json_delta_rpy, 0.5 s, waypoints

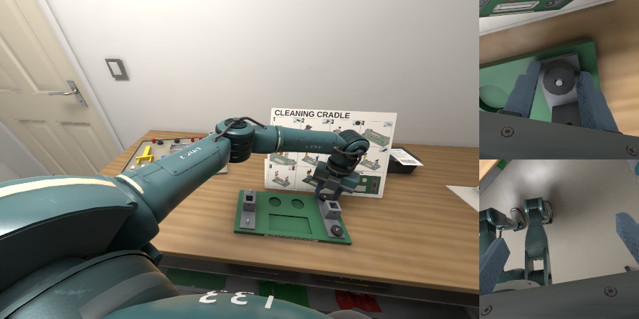R 329 -319 322, 0 0 -100, 0 -100 0, 110. L 553 4 40, 0 0 -100, 0 -100 0, 39. Base. Head 34 37. Camera 102 48 466, 66 44 -60, 55 -83 0

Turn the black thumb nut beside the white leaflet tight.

{"right": {"position": {"x": -0.1, "y": 0.0, "z": 0.0}}, "left": {"position": {"x": 0.5, "y": 0.1, "z": 0.7}, "rotation": {"roll": 0.0, "pitch": 0.1, "yaw": 67.1}}, "base": {"forward": -0.1, "left": -0.1, "turn_left": 0.0}, "head": {"pan": -0.2, "tilt": 0.0}}
